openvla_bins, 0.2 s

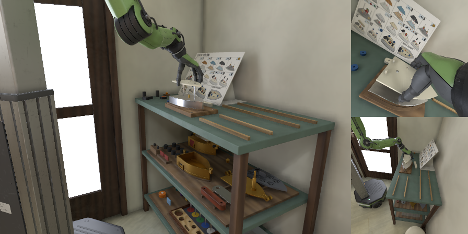R 58 -160 1070, -3 94 33, 87 -14 47, 85, tips 15 -3 125, 21 97 126, 4 95 125, -13 93 122. Base. Camera 1050, -1 -97 -26

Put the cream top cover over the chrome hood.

128 128 128 128 128 128 186 127 128 128 129 128 128 128 128 128 128 128 128 128 128 128
